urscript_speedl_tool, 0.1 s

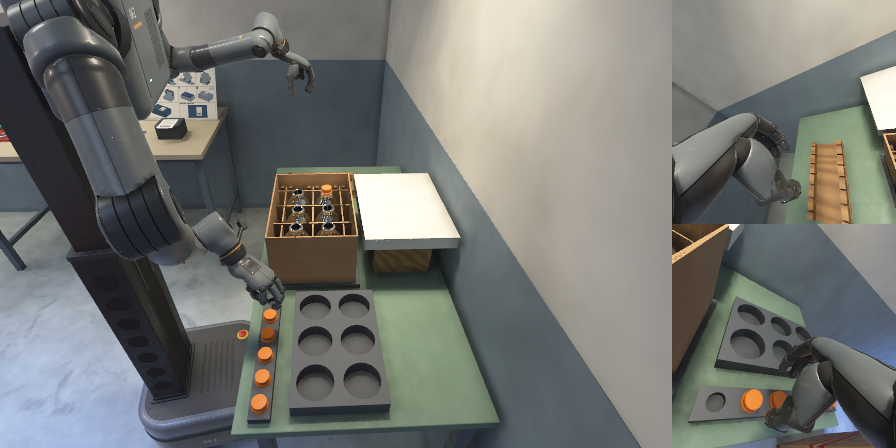R -176 710 609, 0 100 0, 90 0 -44, 57, tips 16 10 123, 27 83 124, 6 84 125, -13 40 67. L -117 379 1253, 1 100 0, -80 1 -61, 44, tips 17 -16 124, 26 -77 124, 6 -77 125, -13 -40 66. Base. Camera 832, 1 61 79, 100 -1 0

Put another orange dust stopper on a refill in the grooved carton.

speedl(in_tool([0.001, 0.003, 0.075, 0.00, 0.00, 0.00]), a=5) # right
rq_move(102) # right
set_thumb([0.000, 0.000, 0.000]) # right
set_index([0.000, 0.000, 0.000]) # right
set_middle([0.000, 0.000, 0.000]) # right
set_ring([0.000, 0.000, 0.000]) # right
speedl(in_tool([0.000, 0.000, 0.000, 0.00, 0.00, 0.00]), a=5) # left
rq_move(136) # left
set_thumb([0.000, 0.000, 0.000]) # left
set_index([0.000, 0.000, 0.000]) # left
set_middle([0.000, 0.000, 0.000]) # left
set_ring([0.000, 0.000, 0.000]) # left
set_base([0.000, 0.000, 0.00])
